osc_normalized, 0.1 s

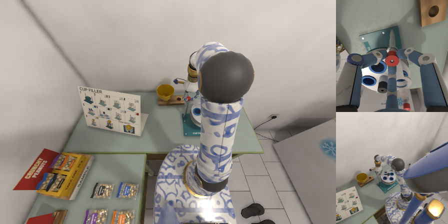R 483 26 226, 0 0 -100, 73 -69 -1, 21, tips 0 -18 146, 16 8 145, -16 10 146. Base. Camera 12 152 757, 57 0 -82, 1 -100 0

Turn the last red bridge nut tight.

[0.002, -0.001, -0.005, 0.001, -0.006, -0.355, 0.92, 0.000, 0.000, 0.000, 0.000, 0.000, 0.000, 0.000, 0.000, 0.000, 0.000, 0.000, 0.000]
